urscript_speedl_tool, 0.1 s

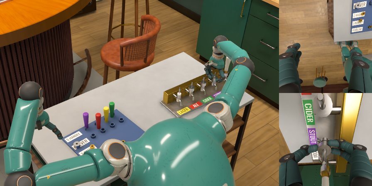R 450 1249 1719, 0 100 1, -60 -1 80, 24, tips 0 -25 130, 12 13 131, -12 19 131. L -323 1028 992, 1 100 0, 87 -1 50, 126, tips 0 75 145, 12 -74 147, -12 -74 147. Base. Camera 1335, 2 62 78, 100 -4 0

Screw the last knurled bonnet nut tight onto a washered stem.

speedl(in_tool([0.000, 0.000, 0.000, 0.00, 0.00, 0.00]), a=5) # right
rq_move(190) # right
set_thumb([0.000, -0.027, -0.004]) # right
set_index([0.000, 0.054, -0.002]) # right
set_middle([0.000, 0.026, -0.004]) # right
speedl(in_tool([0.000, 0.000, 0.000, 0.00, 0.00, 0.00]), a=5) # left
rq_move(0) # left
set_thumb([0.000, 0.000, 0.000]) # left
set_index([0.000, 0.000, 0.000]) # left
set_middle([0.000, 0.000, 0.000]) # left
set_base([0.000, 0.000, 0.00])
